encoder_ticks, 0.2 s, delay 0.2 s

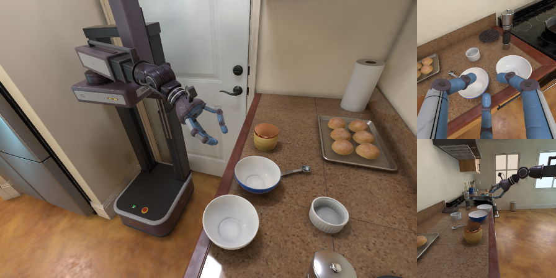R joints -67 55 54 4 -32 128, 342 699 1144, 30 79 -53, 56 -60 -57, 43, tips 0 -30 147, 26 15 147, -26 15 147. Torso joints 795. Camera 754 858 1477, -73 -32 -61, -35 93 -8
1290,55,54,2094,1680,3501,43,0,-30,147,26,15,147,-26,15,147,795

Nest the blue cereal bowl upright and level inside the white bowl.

1290,55,54,2095,1681,3501,43,0,-31,147,26,15,147,-26,15,147,747
